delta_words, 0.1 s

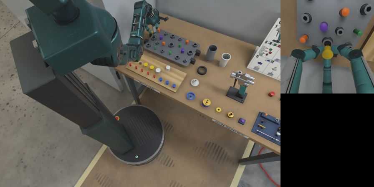R -25 897 884, 0 100 0, -76 0 -65, 20, tips 0 -17 153, 16 9 153, -16 9 152. Base. Camera 981, -11 90 42, 99 13 0

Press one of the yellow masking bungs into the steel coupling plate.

R left 1 down 1 tipaway 0 close 15t500508496i489493495m509495496 B500500500
